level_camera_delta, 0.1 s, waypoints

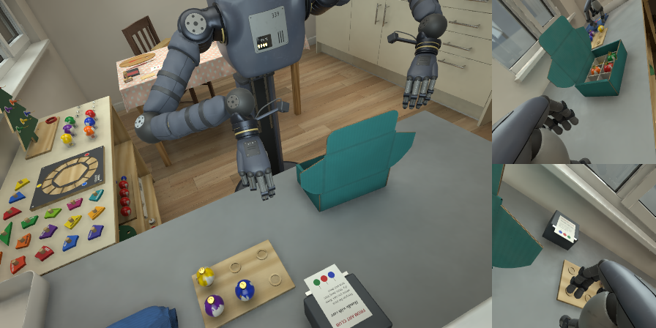R -41 511 490, 0 100 -6, 16 -6 -99, 32, tips 15 23 124, 24 70 125, 7 70 125, -10 40 66, -22 39 59. L 431 504 783, -9 98 -15, 48 17 86, 50, tips 15 -14 124, 22 -80 125, 4 -79 125, -13 -80 121, -28 -82 109. Base. Camera 1410, -12 65 75, 98 17 0

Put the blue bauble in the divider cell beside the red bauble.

R466507398499507500499t500499500i500500500m500500500r500500500l500500500 L501501499t500500500i499499500m500500500r500500500 B500500500
